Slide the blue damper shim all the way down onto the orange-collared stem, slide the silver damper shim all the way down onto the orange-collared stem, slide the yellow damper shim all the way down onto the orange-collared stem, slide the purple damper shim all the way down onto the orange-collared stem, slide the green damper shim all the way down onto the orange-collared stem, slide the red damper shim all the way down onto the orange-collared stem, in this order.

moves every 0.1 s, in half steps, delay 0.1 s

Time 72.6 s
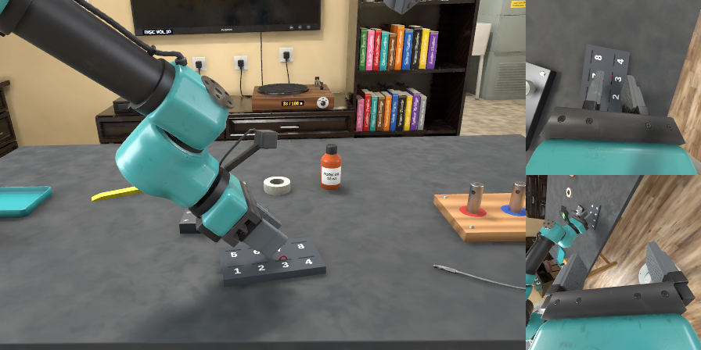C522 R523505285510574567562548438094 L502578381570571512517500401026

L520520502
L516516501
L512512502
L508506503
L504502501
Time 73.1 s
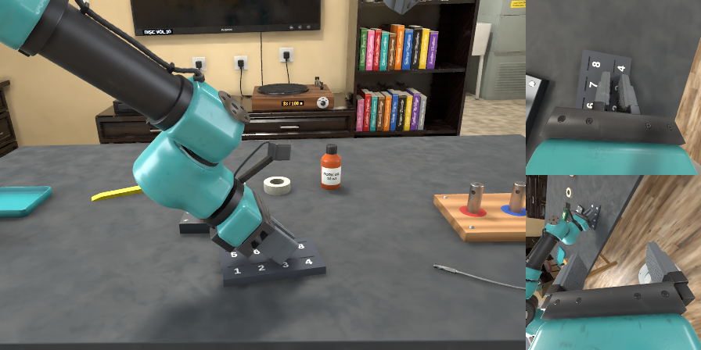C522 R523505285510574567562548438094 L506582381570571512517500401014

L502502501
hold
hold
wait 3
L500500500498500499486
hold
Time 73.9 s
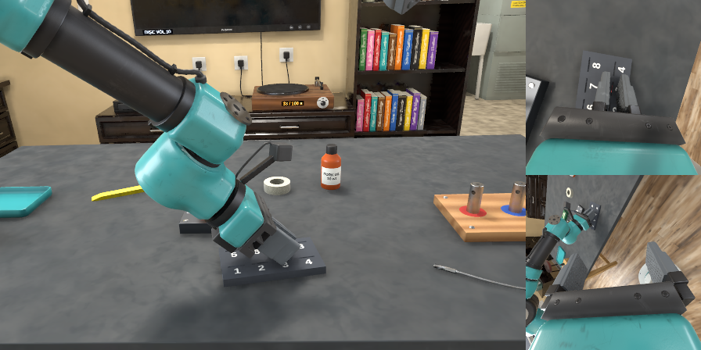C522 R523505285510574567562548438094 L507582381570571512517500401013

hold
hold
hold
hold
L500492500
L500482500
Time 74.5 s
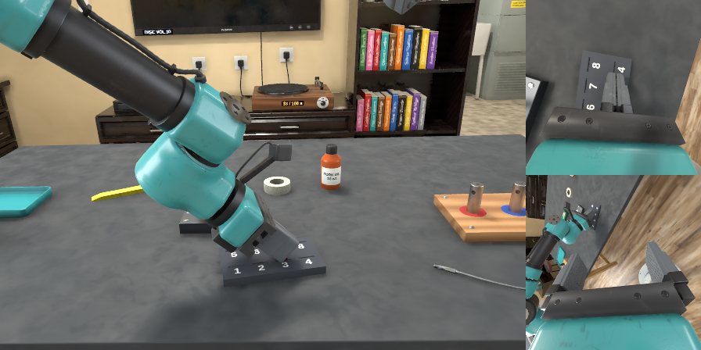C522 R523505285510574567562548438094 L507582381570571511517499401000

L500460500498500499500
L497440501495498496500
L494428506484494492500
L490428511473492487500
L486434518469492486500
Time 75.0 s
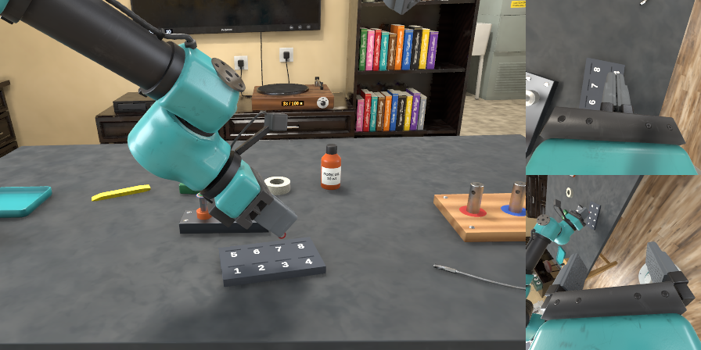C522 R523505285510574567562548438094 L506568382572569508520490402000

L480440523467492485500
L475452525467492485500
L471458530470490484500
L468466534469490486500
L468474534467492485500
